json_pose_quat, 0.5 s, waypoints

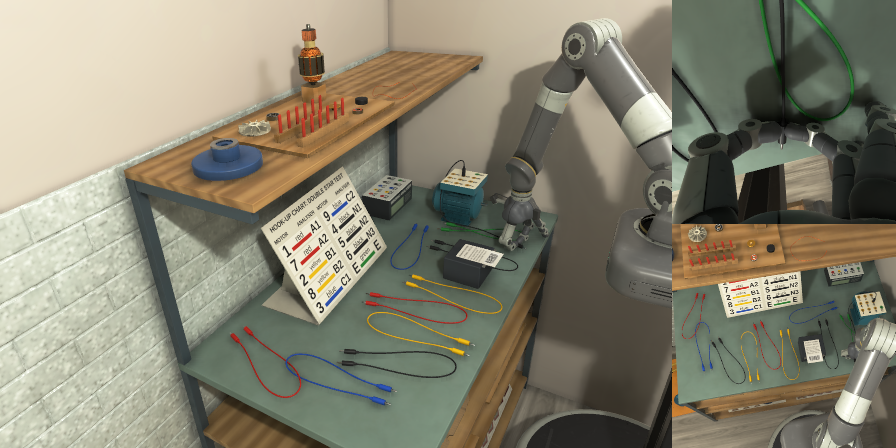R 429 -269 4, -2 -6 -100, -35 -93 6, 3, tips 0 -15 157, 30 110 168, 0 11 159, -30 111 168. Base. Camera 160 1200 910, 47 -73 -49, -86 -51 -6
{"arm": {"position": [0.429, -0.269, 0.004], "rotation": [0.029, 0.984, -0.178, -0.005], "gripper": 0.003, "thumb": [0.000, -0.015, 0.157], "index": [0.030, 0.110, 0.168], "middle": [0.000, 0.011, 0.159], "ring": [-0.030, 0.111, 0.168]}, "base": [0.000, 0.000, 0.000]}

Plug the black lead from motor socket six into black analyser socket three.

{"arm": {"position": [0.437, -0.275, 0.076], "rotation": [0.026, 0.984, -0.178, -0.005], "gripper": 0.000, "thumb": [0.000, -0.001, 0.148], "index": [0.030, 0.099, 0.174], "middle": [0.000, -0.013, 0.143], "ring": [-0.030, 0.102, 0.173]}}
